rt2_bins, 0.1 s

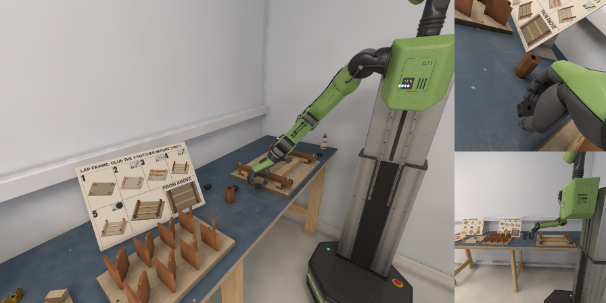R 410 -444 64, 5 -4 -100, 66 -75 7, 30, tips 15 23 124, 24 68 125, 7 68 126, -10 42 57. Base. Camera 1120 -4 567, -70 -61 -37, -65 76 -3

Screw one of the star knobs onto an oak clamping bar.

0 126 135 144 124 120 145 215 128 130 127 128 128 128 127 127 127 128 130 127 128 128 128
